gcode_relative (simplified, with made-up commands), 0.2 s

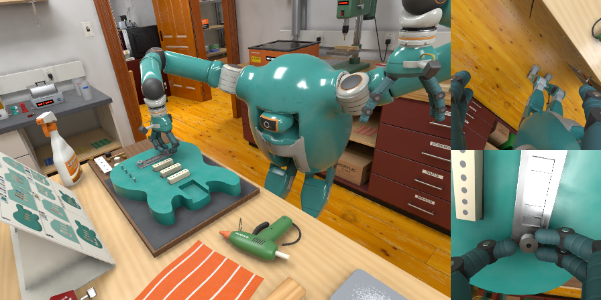R 419 -301 934, 0 0 -100, -3 -100 0, 19, tips 0 -18 129, 12 18 130, -12 18 131. L 287 380 1134, 0 1 -100, 50 -87 -1, 126, tips 0 75 145, 12 -74 147, -12 -74 147. Base. Camera 959 438 1397, -67 -57 -48, -60 79 -11

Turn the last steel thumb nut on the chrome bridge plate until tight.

T1 G91 G1 X-1.6 Y-0.2 Z0.2 A0.0 B0.0 C25.3 S18.7
